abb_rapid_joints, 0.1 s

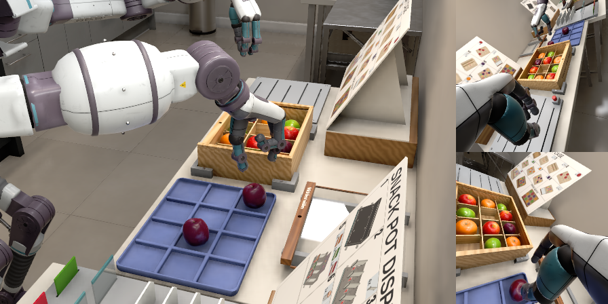R joints 134 34 -95 77 100 -54 -6, 925 -77 912, 0 0 -100, 67 74 0, 30, tips 22 23 153, 22 94 155, 8 54 93. L joints 98 69 -40 96 96 -79 -22, 745 436 961, 0 0 -100, -71 71 0, 16, tips 22 -40 153, 34 -76 155, 9 -76 154. Torso joints 272. Base. Camera 1154 -966 1459, -27 82 -50, 95 31 -1
T_ROB_R: MoveAbsJ [133.6,34.0,-94.8,76.9,99.7,-53.7,-6.3], vmax, fine, tool0;
T_ROB_R: g_MoveTo 30.0;
T_ROB_R: Set_thumb [21.5,23.4,153.2];
T_ROB_R: Set_index [22.0,93.5,154.8];
T_ROB_R: Set_middle [8.1,54.2,92.5];
T_ROB_L: MoveAbsJ [98.3,68.6,-40.5,96.1,96.2,-79.1,-22.1], vmax, fine, tool0;
T_ROB_L: g_MoveTo 15.6;
T_ROB_L: Set_thumb [21.6,-40.1,152.9];
T_ROB_L: Set_index [33.8,-75.9,154.7];
T_ROB_L: Set_middle [9.0,-76.3,154.5];
Set_torso [271.6];
Set_base [0.0,0.0,0.0];

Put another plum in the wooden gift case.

T_ROB_R: MoveAbsJ [133.1,35.4,-95.8,78.2,97.7,-52.3,-3.5], vmax, fine, tool0;
T_ROB_R: g_MoveTo 29.7;
T_ROB_R: Set_thumb [21.8,23.5,153.2];
T_ROB_R: Set_index [22.0,92.9,154.8];
T_ROB_R: Set_middle [8.0,54.3,92.8];
T_ROB_L: MoveAbsJ [98.3,68.6,-40.5,95.9,96.2,-79.1,-22.3], vmax, fine, tool0;
T_ROB_L: Set_thumb [21.6,-40.2,152.9];
T_ROB_L: Set_index [33.8,-75.8,154.7];
T_ROB_L: Set_middle [9.5,-76.9,154.5];
